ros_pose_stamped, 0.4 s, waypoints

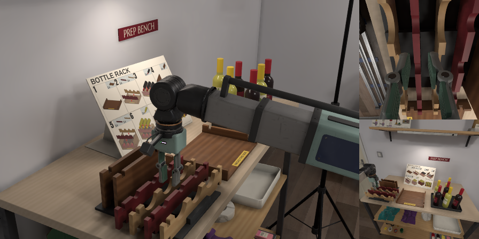R 679 53 122, 0 0 -100, 100 -2 0, 25. Camera 244 817 642, 43 -82 -38, -88 -47 0
pose: {position: {x: 0.6792, y: 0.0529, z: 0.1218}, orientation: {x: 0.713, y: 0.701, z: 0.000, w: 0.000}}
gripper: {position: 0.0248}

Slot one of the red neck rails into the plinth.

pose: {position: {x: 0.6752, y: 0.0477, z: 0.0552}, orientation: {x: 0.716, y: 0.698, z: -0.001, w: -0.004}}
